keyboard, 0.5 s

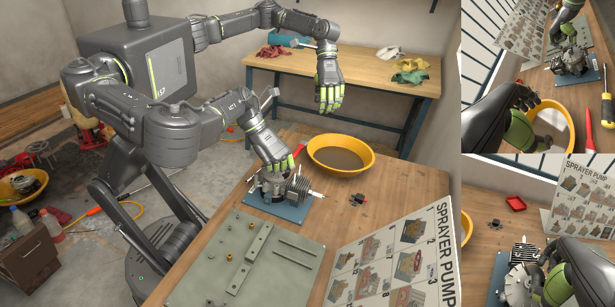R 128 526 636, 20 96 18, 60 2 -80, 6, tips 18 31 107, 18 61 108, 7 44 65, -10 42 57, -22 41 52. L 279 445 853, 0 100 0, -1 0 100, 59, tips 14 -10 124, 21 -84 125, 4 -84 125, -13 -83 121, -28 -85 109. Base. Camera 1476, -1 60 80, 100 2 0

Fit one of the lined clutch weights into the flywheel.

R> f1 x6 L> x1
